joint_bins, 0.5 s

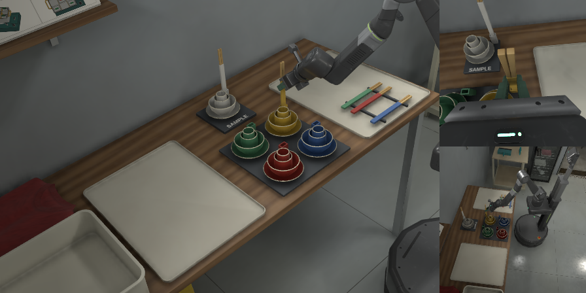R joints -20 48 94 -97 22 120, 703 158 144, 70 -14 -70, -19 -98 0, 17. Torso joints 470. Base. Camera -182 1431 1155, 54 -56 -63, -77 -63 -11

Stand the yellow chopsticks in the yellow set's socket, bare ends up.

128 128 128 131 127 126 83 128 128 128 128
